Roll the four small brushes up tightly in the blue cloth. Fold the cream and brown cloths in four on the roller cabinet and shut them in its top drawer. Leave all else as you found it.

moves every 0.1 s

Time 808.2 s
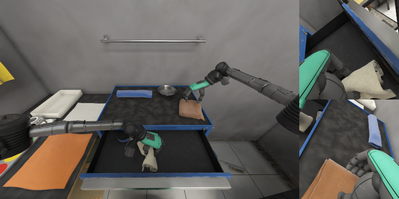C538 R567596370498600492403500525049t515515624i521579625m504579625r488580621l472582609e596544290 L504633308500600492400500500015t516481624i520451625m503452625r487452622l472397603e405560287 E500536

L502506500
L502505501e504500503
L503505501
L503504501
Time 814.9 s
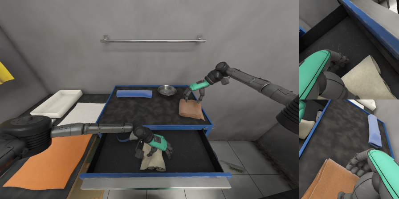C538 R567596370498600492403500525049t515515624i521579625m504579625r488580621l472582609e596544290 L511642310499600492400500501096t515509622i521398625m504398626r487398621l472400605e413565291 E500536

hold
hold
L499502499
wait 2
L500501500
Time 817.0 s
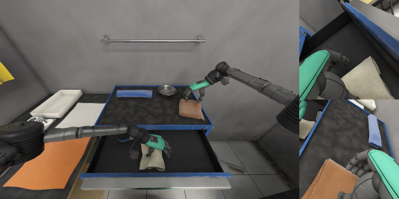C538 R567596370498600492403500525049t515515624i521579625m504579625r488580621l472582609e596544290 L510641310510599491400510501096t514512621i521398625m504398626r487398621l472400605e409567287 E500536

L496500499500500496500
L496501499500500495500
L495501499500500495500
L495501499500500496500t501500500
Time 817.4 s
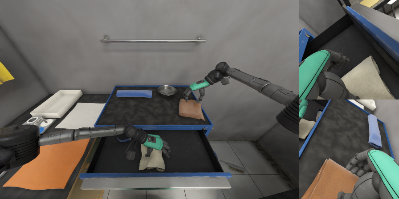C538 R567596370498600492403500525049t515515624i521579625m504579625r488580621l472582609e596544290 L509640309515598491401515500096t514511621i521398625m504398626r487398621l472400605e407568285 E500536

L494501498500500496500
L494502498499500496500
L494502498499500496500
L494501499500500496500
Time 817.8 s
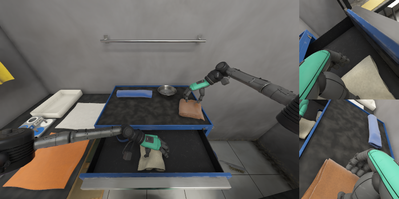C538 R567596370498600492403500525049t515515624i521579625m504579625r488580621l472582609e596544290 L507640309519598491402519501096t514511621i521398625m504398626r487398621l472400605e404569283 E500536

L494501499500499496500
L494502499500499496500t501501500
L494502498500500496500
L494502498500500496500
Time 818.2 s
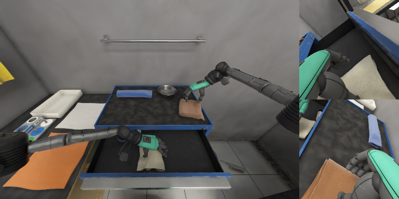C538 R567596370498600492403500525049t515515624i521579625m504579625r488580621l472582609e596544290 L505639309523597491403523500096t515510622i521398625m504398626r487398621l472400605e401570280 E500536

L494502498
L494502498499500497500
L494503498
L494503498
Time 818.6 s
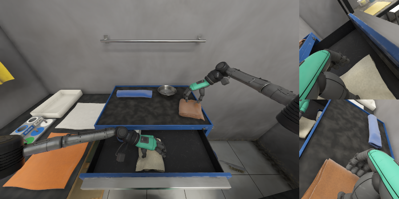C538 R567596370498600492403500525049t515515624i521579625m504579625r488580621l472582609e596544290 L504639308525596491403525500096t515509622i521398625m504398626r487398621l472400605e400571278 E500536

L494502498
L494502498t502503499
L494503498500500498500
L494502498
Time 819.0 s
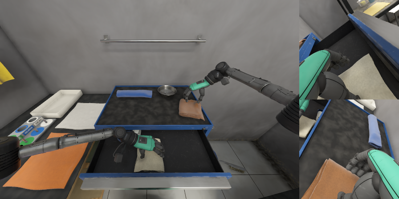C538 R567596370498600492403500525049t515515624i521579625m504579625r488580621l472582609e596544290 L502639308526596491403526500096t515510622i521398625m504398626r487398621l472400605e398571277 E500536

L495502498
hold
Lt501502499
hold
Lt500502499
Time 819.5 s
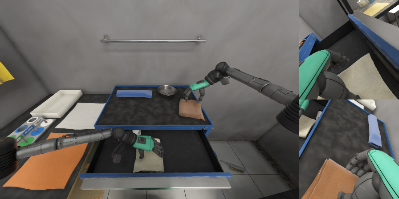C538 R567596370498600492403500525049t515515624i521579625m504579625r488580621l472582609e596544290 L501639307526596491403526500096t516510622i521398625m504398626r487398621l472400605e397571276 E500536

Rt500497500i500503500m500502500r500503500l500503500
R499502501t500492500i500508500m500508500r500508500l500508500 L499499500
R499504501t500486500i500513500m500513500r500513500l501509499 L499497500
R499506502500499500500t500485500i500514500m500515500r500514500l501509498 L499495500
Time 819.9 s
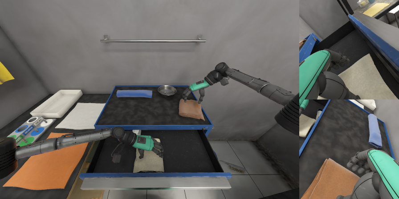C538 R567597371498600492403500525069t515505624i521589625m504589625r488590622l473591609e596544290 L501638307526596491404526500096t515511621i521398625m504398626r487398621l472400605e397570276 E500536

R499505502m500510500l500508497 L499493500t500501500
R499505502500499500500t500495500 L499492500500500500500
R499505501 L499492500t500500501
R499506501500499500500 L499492499t500498502
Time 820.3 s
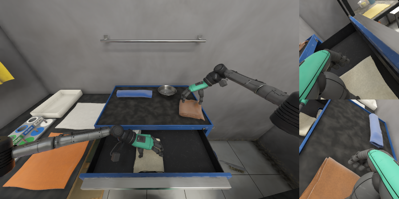C538 R566599371498600491403500524084t515497624i521596625m504596625r488597621l472597606e594545291 L500635307526596491404526500096t515511622i521398625m504398626r487398621l472400605e396569276 E500536

R499506501 L499490499t500497502
R499505502500499500500 L497487500500500501500
R499505502 L494483501500499502500t500499501
R499505502 L491480502501499503500
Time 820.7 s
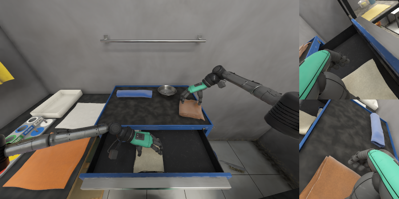C538 R566602372498600491403500522084t515497624i521596625m504596625r488597621l472597606e592547292 L499629307525597491403525500095t515508624i521398625m504398626r487398621l472400605e394566275 E500536

R499505501500499500500 L489478502500499503500
R499505501 L489476502500499503500
R500505501 L489476501500499503500e491483498
R500505501 L489476501500499503500
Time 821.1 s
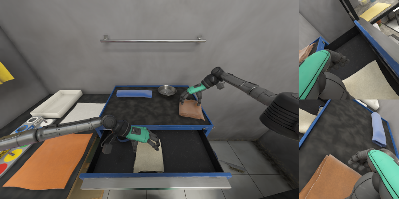C538 R566604373498600491402500522084t515497624i521596625m504596625r488597621l472597606e590548293 L494620308520598492402520498096t515508624i521398625m504398626r487398621l472400605e390561274 E500536

R500505500 L488476502500499503500
R499505500 L487477502
R500504500 L486479502499499502500
R499504501 L484480502499499502500
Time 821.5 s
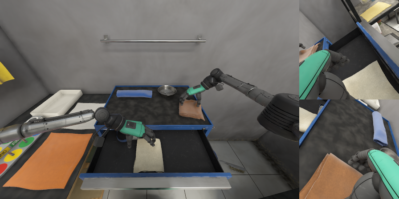C538 R566606373498600491402500522084t515497624i521596625m504596625r488597621l472597606e589548294 L488611309518598492402517496096t515508624i521398625m504398626r487398621l472400605e387555272 E500536

R500504501 L482481504500498502500
R500505500 L481482504
R500505500 L481483504499498501500
R500505500 L480483504
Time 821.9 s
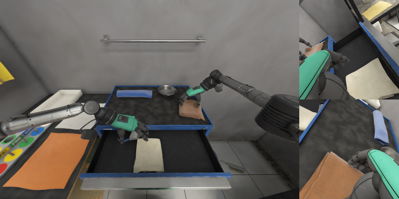C538 R565608373498600491402500522084t515497624i521596625m504596625r488597621l472597606e588549294 L481604311516598492401516494096t515508624i521398625m504398626r487398621l472400605e383551267 E500536

R500504500 L480483503500498502500
R500504500 L480483503
R500504500 L482484503500499501500
L488489503499499501500
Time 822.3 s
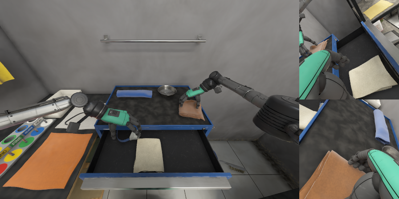C538 R566610373498600491402500522084t515497624i521596625m504596625r488597621l472597606e587550294 L473597312515599493401514492096t515508624i521398625m504398626r487398621l472400605e379548262 E500536

hold
hold
R500500500
hold
hold
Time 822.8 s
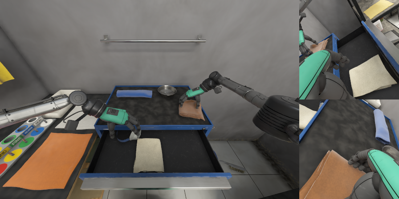C538 R565610373498600491402500522084t515497624i521596625m504596625r488597621l472597606e587550294 L472597312514599492401514492096t515508624i521398625m504398626r487398621l472400605e379548262 E500536

R500501500
R500503500500499499500
R500504500
R501504500
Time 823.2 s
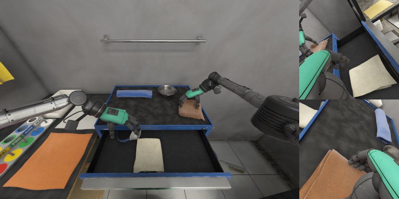C538 R565611373499600491402501521084t515497624i521596625m504596625r488597621l472597606e586551295 L473597312514599492401514492096t515508624i521398625m504398626r487398621l472400605e379548262 E500536

R502504500
R501503500
hold
R500501500
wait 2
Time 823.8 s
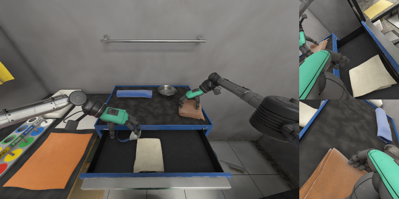C538 R566612373499600491402501521084t515497624i521596625m504597625r488597621l472597606e586551295 L473597312514599492401514492096t515508624i521398625m504398626r487398621l472400605e379548262 E500536

R500502500
hold
R500502499
R501502499
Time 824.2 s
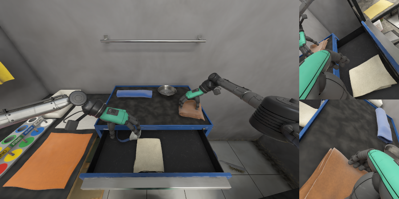C538 R566612373499600491402500521084t515497624i521596625m504596625r488597621l472597606e586551295 L473597312514599492401514492096t515508624i521398625m504398626r487398621l472400605e379548262 E500536

R501503500i500501501
R500503500
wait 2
R500503500500500500500t500502500m500497501r500497500l500498501
Rt500505500i500498499m500495500r500495500l500496502
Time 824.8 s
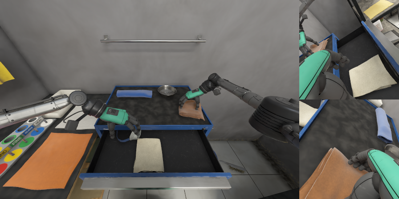C538 R566613373498600492402500521084t515497624i521597626m504596625r488596621l472597606e586552295 L473597312514599492401514492096t515508624i521398625m504398626r487398621l472400605e379548262 E500536

Rm500495500r500494500
R501503499t500505500i500497499m500495500r500494500l500496502
Rt500505500i500495500m500495500r500494500l500496502
R501504499t500505500i500494500m500495500r500495500l500496501
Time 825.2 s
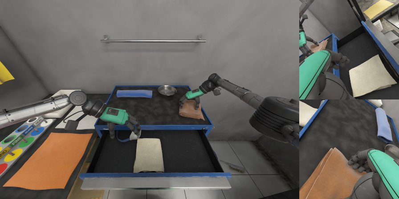C538 R566613373498600492402500521076t515501624i521593625m504591625r488590621l472592608e586552295 L473597312514599492401514492096t515508624i521398625m504398626r487398621l472400605e379548262 E500536

Rt500506500i500494500m500495500r500494500l500496501
Rt500506500i500494500m500495500r500495500l500496500
Rt500506500i500493500m500495500r500495500l499499499
Rt500506500i500494500m500495500r500495500l499501499
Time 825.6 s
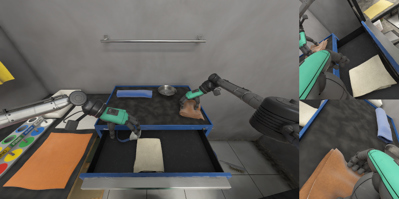C538 R566613373498600492402500521066t515505624i521587625m504585625r488584621l474583611e586552295 L473597312514599492401514492096t515508624i521398625m504398626r487398621l472400605e379548262 E500536

R501504500t500506500i500494500m500495500r500495500l499503498
Rt500506500i500494500r500495500
Rt500506501i500494501m500496501r499495500l499504498
Rt500507501m500496501r499495500l499508498
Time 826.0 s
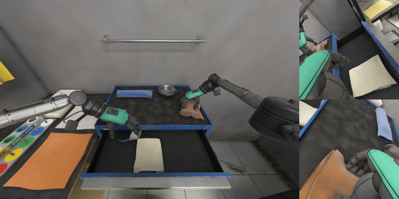C538 R566613373498600492402500521057t515509624i521580625m504580625r488580621l474582611e586552295 L473597312514599492401514492096t515508624i521398625m504398626r487398621l472400605e379548262 E500536

Rt500506500i500495500m500496501r500495500
Rt500504500i500495500m500495501r500495500
Rt500505499i500494499m500495500r500495500
Rt500505500i500495500m500495500r500495500
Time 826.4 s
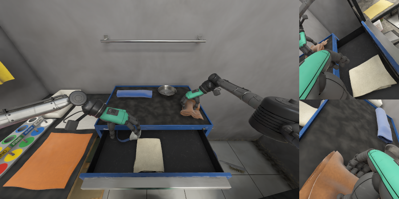C538 R566613373498600492402500521049t515511624i521575626m504574625r488574621l473590609e586552295 L473597312514599492401514492096t515508624i521398625m504398626r487398621l472400605e379548262 E500536

Ri500494500m500495500r500495500
Rt500506500m500496500r500495500
Ri500494500m500496500r500495500
Ri500494500m500496500r500495500
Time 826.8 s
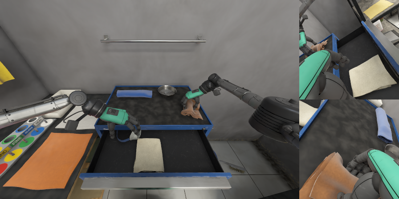C538 R566613373498600492402500521040t515514624i521570626m504569625r488569622l473590609e586552295 L473597312514599492401514492096t515508624i521398625m504398626r487398621l472400605e379548262 E500536

Rt500506500i500494500m500496501r500495500
Ri500494500m500496501r500495500
Ri500493500m500496501r500495500
Rt500502500i500493499m500495500r500495500
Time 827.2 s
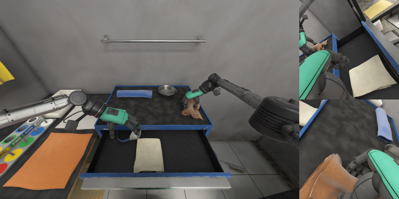C538 R566613374498600492402500521034t515515625i521564626m504564625r488564622l473590609e586552295 L473597312514599492401514492096t515508624i521398625m504398626r487398621l472400605e379548262 E500536

Ri500492499m500495500r500494500
Ri500492499m500495500r500494500
Rm500495500r500494500
Ri500492500m500495500r500493499
